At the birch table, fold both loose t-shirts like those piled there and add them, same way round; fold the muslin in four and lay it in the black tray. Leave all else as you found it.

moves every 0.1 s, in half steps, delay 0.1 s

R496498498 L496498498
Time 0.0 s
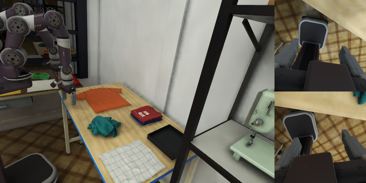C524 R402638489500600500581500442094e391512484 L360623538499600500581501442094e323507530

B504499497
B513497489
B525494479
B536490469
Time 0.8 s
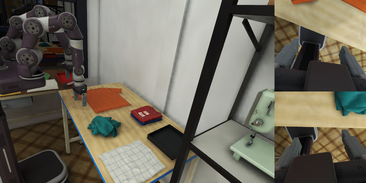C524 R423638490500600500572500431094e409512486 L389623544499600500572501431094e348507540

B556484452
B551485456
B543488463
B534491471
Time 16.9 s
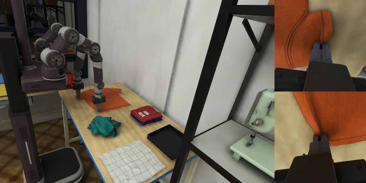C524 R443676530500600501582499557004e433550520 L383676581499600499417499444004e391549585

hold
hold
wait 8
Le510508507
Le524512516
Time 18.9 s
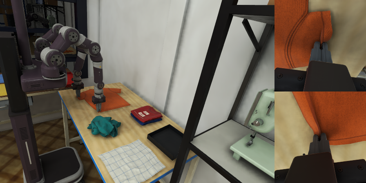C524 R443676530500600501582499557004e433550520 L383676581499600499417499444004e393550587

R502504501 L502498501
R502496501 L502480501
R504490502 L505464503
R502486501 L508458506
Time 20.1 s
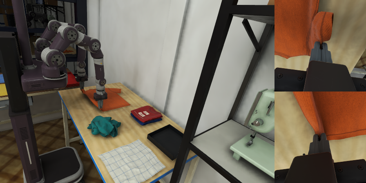C524 R446669532500600501582499557004e432545519 L392657587499600499417499444004e389530585

R510490507 L534476523
R510490507 L535480523
R510492507 L532484526
R508494506 L527490522
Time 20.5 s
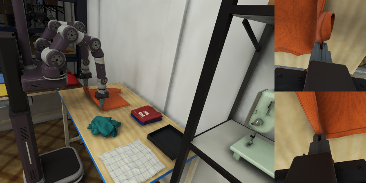C524 R448667534500600501582499557004e433543519 L400652592499600499417499444004e389526586

R506496505 L523492513
R509496504 L526492515
R511496505 L530496521
R512496508 L534498525
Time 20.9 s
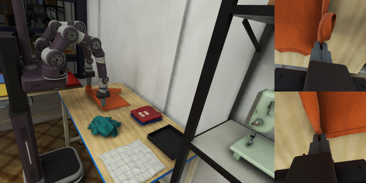C524 R451666535500600501582499557004e434543519 L406651596499600499417499444004e389526587

R511498510 L536500526
R512500508 L536504526
R512502508 L534508525
R510502507 L534512525
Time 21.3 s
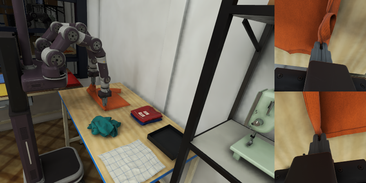C524 R453666537500600501582499557004e435544520 L414651602499600499417498444004e392529589

R510502507 L532516522
R510504507 L530518521
R508506506 L528522520
R505506503 L524520516
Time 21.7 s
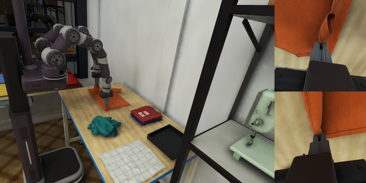C524 R456667539500600501582499557004e436545520 L422655607499600499417498444004e395535591

R502504501 L510510507
hold
hold
hold
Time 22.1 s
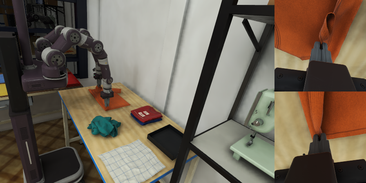C524 R457668540500600501582499557004e436547521 L425658610499600499417499444004e396539593

hold
hold
hold
L499496497
hold
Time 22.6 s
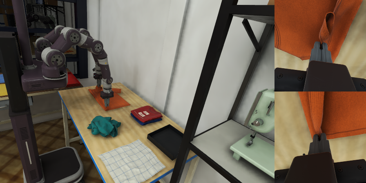C524 R457668540500600501582499557004e436547521 L425658609499600499417499444004e396539592

L498498499
hold
hold
R500500500 L504504502
R502502501 L508512506
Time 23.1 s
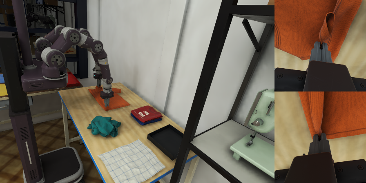C524 R457668540500600501582499557004e436547521 L425658610499600499417499444004e396539592

R505506503 L514520509
R505508503 L515526511
R505510503 L515528511
R504510502 L514528509
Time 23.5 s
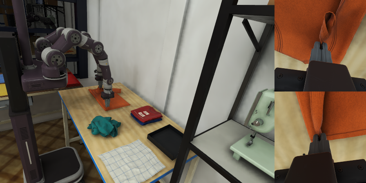C524 R458670541500600501582499557004e437549521 L428663612499600499417499444004e398545594

R503510504 L512532508
R503512504 L510532507
R502512501 L506528505
R502508501 L504524502
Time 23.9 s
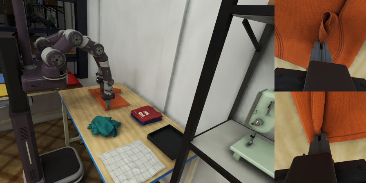C524 R459673542500600501582500557004e438552522 L431670614499600499417498444004e399553595

R500504500 L502514501
hold
hold
hold
hold
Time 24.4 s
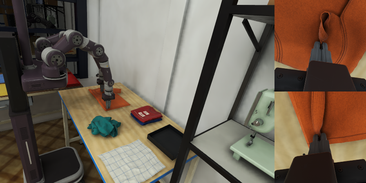C524 R460674542500600501582499557004e438553522 L432673614499600499417499444004e400557595

R499500497500500500516 L498498499500500500519
hold
hold
hold
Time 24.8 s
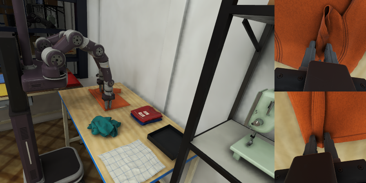C524 R460674542500600501582499557020e438553522 L432673614499600499417499444023e400557595

R502498501500500500512 L502498501500500500516
R508498506 L512498508
R515498511 L522498515
R520498514 L528498520
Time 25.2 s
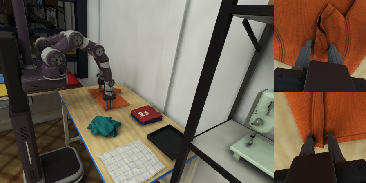C524 R461674543500600501582499557032e438553522 L434673616499600499417499444039e400558595

R525496516 L533494524
R528494520 L534492525
R528486520 L534486523
R528474520 L530476521
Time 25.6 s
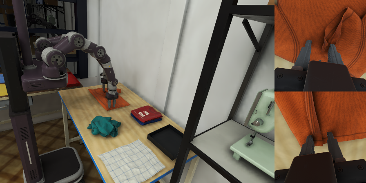C524 R467673547500600500582500557032e440555523 L441672621499600499417498444039e401563596

R532460522501500498500 L524460516
R532442522 L515444510
R527440517 L508444506
R512466508 L502468501
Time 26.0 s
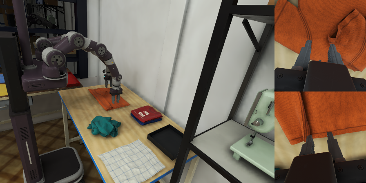C524 R474663552501600501582499557032e441552523 L447663624499600499417499444039e401561597

R504490502
L498498499
hold
B502500500
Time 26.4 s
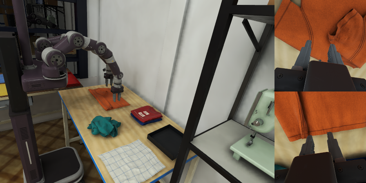C524 R475661553501600501582499557032e442549523 L447661625499600499417499444039e401559597

B511500500
R498498499 B525500500
B537500500
B543500500
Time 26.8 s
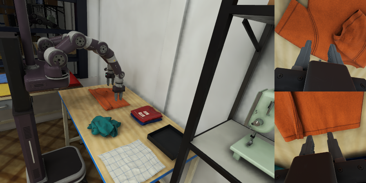C524 R480660556501600501582498557032e446550526 L452660628500600499417499444039e406559600

B544500499
B540500499
B530500500
B517500500
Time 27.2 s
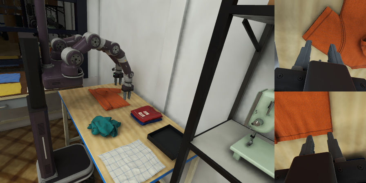C524 R497661568500600500582499557032e461549536 L469661640499600499417498444039e421559610

hold
hold
hold
hold
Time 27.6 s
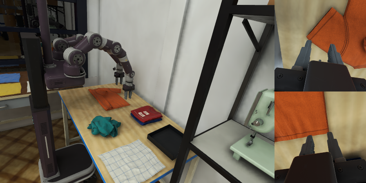C524 R498660568501600501582499557032e465549539 L470660640499600499417499444039e425558613

hold
hold
hold
hold
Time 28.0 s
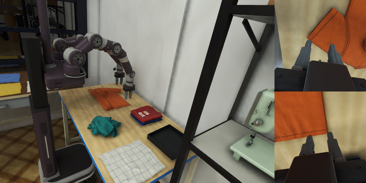C524 R499661569501600501582499557032e465549539 L470661641499600499417498444039e425559613

R497512496 L495512497
R497528496 L493528497
R496532498 L494534495501500498500
R496532498500500500500 L494532495
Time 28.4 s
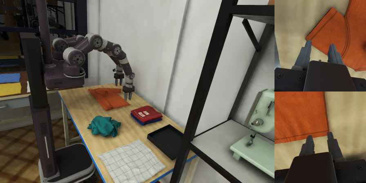C524 R498665568501600501582499557032e465552539 L469665640499600499417499444039e425561613

R495532496 L492530494503498499500
R497528496500500500500 L493528497
R496516498 L495516497
hold
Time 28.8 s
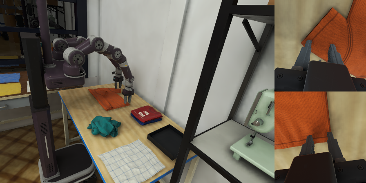C524 R498672568500600500582500557032e466558540 L468672639500600500418500443039e425566613

R498498499
hold
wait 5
R500504500 L498502499
R500510500500500500497 L498508499500500500497
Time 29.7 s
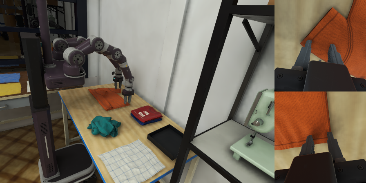C524 R498672568500600500582500557032e466559540 L468672639500600500418500443039e424567613

R502512501 L500512500
R504510502 L500512500
R502510501 L500512500
R500510500 L498510499
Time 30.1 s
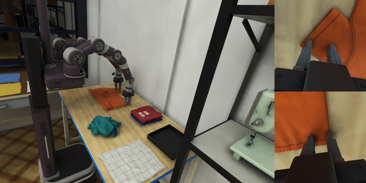C524 R499675568500600500582500557029e466562540 L468675640500600500418500443036e424570613

R500506500500500500497 L498504499
R498504499500500500508
L500498500501500498497
hold
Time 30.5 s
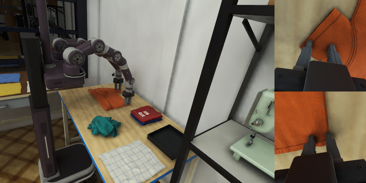C524 R499676568500600500582500557027e467563540 L468676640500600500418500443036e424572612

L498498499
hold
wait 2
R499504497501500498495 L498500499500500500495
R497504496 L496500498
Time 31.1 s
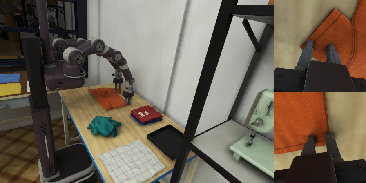C524 R499676569500600500582500557027e467563540 L468676640500600500418501443033e424572613

R495504496500500500494 L495498496500500500494
R494504495 L494498495
R494506495502500501496 L494498495500500500494
L494498495
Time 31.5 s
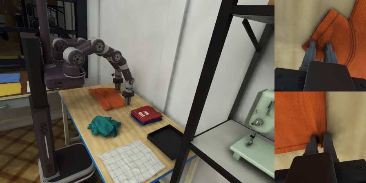C524 R499676568500600500582500557017e466563540 L468676639500600500418500443022e424571613

R494504495500500500496 L494498495500500500494
R492504494 L494498495
R492506494500500500497 L494498495500500500497
R490506493 L494498495
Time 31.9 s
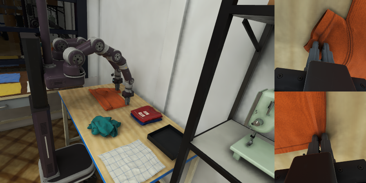C524 R498676568500600500582500557009e466563540 L467676639500600500418500443011e424570613

R490504493 L492498494
hold
hold
R495506496500500500490
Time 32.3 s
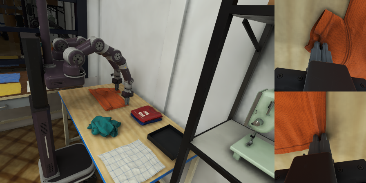C524 R497676567501600500582499557005e466562540 L465676638500600500418500443005e424568612

L498498499500500500495
hold
hold
hold
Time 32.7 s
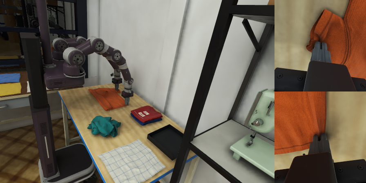C524 R497676567501600500582499557004e466562540 L465676638500600500418500443002e424568612

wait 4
R495502496 L499486497
R495498496 L497474496
R495496496 L494470495
R495492496 L490470493
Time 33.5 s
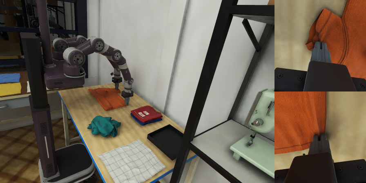C524 R497675567500600500582500557004e466561540 L465672637501600500418501443002e424563612

R495490496 L488470492
R495490496 L486470491
R495490497 L485472490
R493490497 L485474489
